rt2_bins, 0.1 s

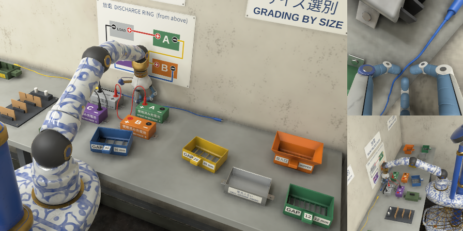R 698 18 852, 13 0 -99, 99 0 13, 22, tips 0 -19 133, 16 10 133, -17 9 132. Base. Camera -572 -617 1690, 79 30 -54, 39 -92 6

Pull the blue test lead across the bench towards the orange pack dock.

0 128 128 128 128 128 128 229 128 130 128 126 126 128 130 127 128 128 128 128
